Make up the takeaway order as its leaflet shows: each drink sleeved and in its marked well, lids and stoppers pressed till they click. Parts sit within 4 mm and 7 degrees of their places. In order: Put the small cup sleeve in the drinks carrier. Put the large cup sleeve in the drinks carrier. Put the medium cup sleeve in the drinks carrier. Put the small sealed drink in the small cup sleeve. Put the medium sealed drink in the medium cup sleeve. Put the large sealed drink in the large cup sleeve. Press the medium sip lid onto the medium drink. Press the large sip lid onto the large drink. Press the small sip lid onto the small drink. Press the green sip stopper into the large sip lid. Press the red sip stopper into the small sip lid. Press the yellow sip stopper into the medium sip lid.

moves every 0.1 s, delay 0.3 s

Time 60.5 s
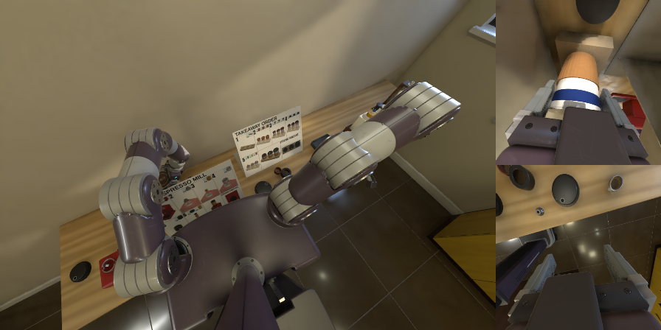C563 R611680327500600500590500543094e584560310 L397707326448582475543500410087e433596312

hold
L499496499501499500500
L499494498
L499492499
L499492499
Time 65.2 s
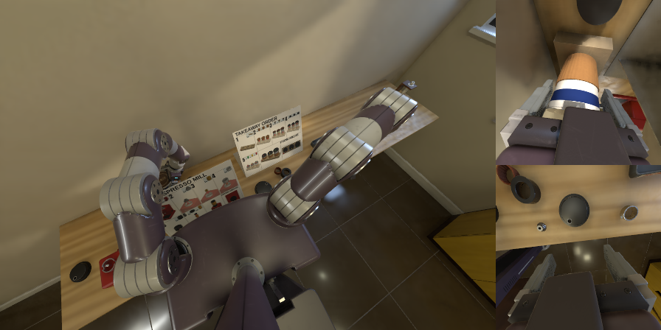C563 R599701345500600499581501559094e582580330 L397708326448582475544500410094e434596312

R492532510502494500500 L507468497505497494500
R496521503502497500500 L494467486509493489500
R498509500 L475474474511489485500
R499501499501499499500 L460483466512487483500
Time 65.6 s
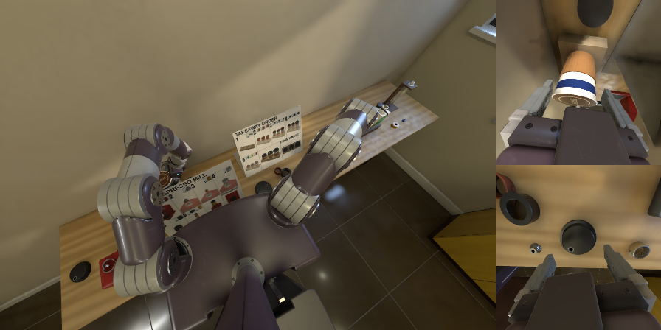C563 R592721355500600499571501570094e579597338 L402696327450584477545502411094e436585309

L452491462511487483500
R499499499 L452496461510487485500
L454500461509487487500
L455502460508486488500
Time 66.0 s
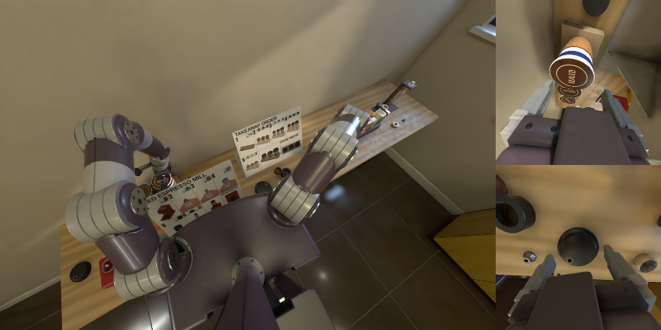C563 R592723355500600500570500571094e580599339 L392689318471594486558506419094e419570296

L457505458506487490500
L458507456505487491500
L464510457504488493500
L471512462504489496500
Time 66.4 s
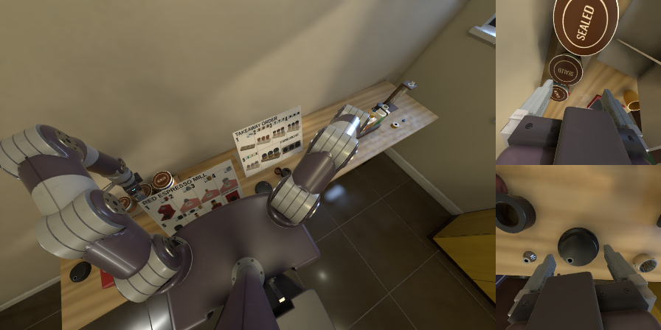C563 R592724355500600500570500572094e580599339 L373689301491599495574504433094e399569282

L482513473502492498500
L491512485501495499500
L498508494
L500502498
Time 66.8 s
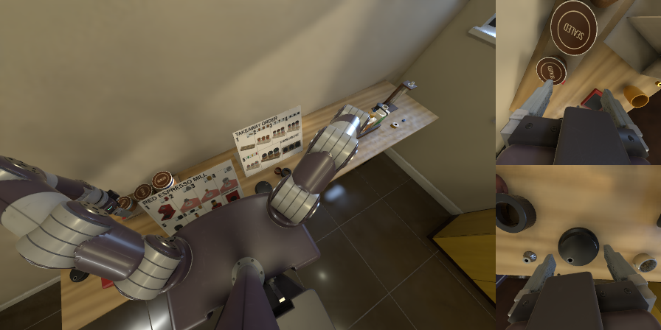C563 R592723356500600500570500571094e581599339 L360694285500600501584501446094e387574270

hold
hold
hold
hold
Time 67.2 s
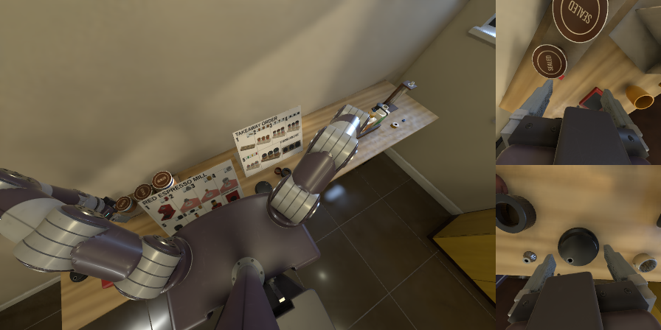C563 R592724355500600500570500571094e580599339 L358696282500600501586500449094e386576269

R500498498 L501500500
hold
hold
hold
R502504498
